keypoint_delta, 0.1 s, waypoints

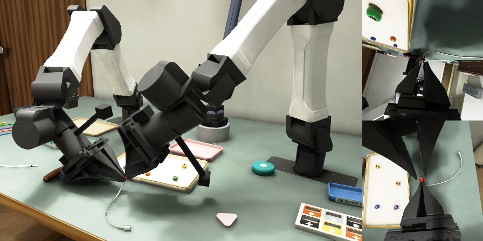R -120 285 538, 64 74 -21, -35 3 -94, 2. L -96 271 528, -77 58 26, -27 8 -96, 16. Camera 319, 0 29 96, 100 0 0

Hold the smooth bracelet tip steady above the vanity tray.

R500500500498501496501500504 L500500501505499515496501484
